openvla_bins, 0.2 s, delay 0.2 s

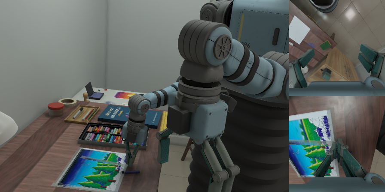R -54 244 1211, -16 93 34, 95 23 -19, 1. L 73 141 538, -6 94 32, 60 30 -75, 120. Camera 653, 7 -94 -32

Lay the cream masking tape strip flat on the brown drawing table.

128 124 127 130 125 137 0 128 128 128 128 128 128 255
